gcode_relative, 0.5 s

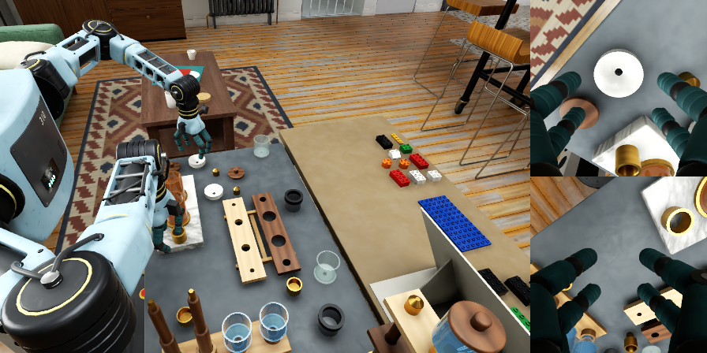R 314 -119 151, 0 0 -100, 50 87 0, 35, tips 19 -26 131, 19 25 131, -19 26 131, -19 -25 131. L 406 303 70, 0 0 -100, 73 -69 0, 64, tips 19 40 130, 19 -40 131, -19 -40 131, -19 40 131. Base. Camera 408 -603 731, 20 72 -67, 97 -25 2

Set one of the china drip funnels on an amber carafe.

T1 G91 G1 X0.0 Y0.0 Z0.0 A0.0 B0.0 C0.0 S35.4
T2 G91 G1 X0.8 Y1.4 Z-8.1 A-0.1 B0.0 C-0.4 S64.6
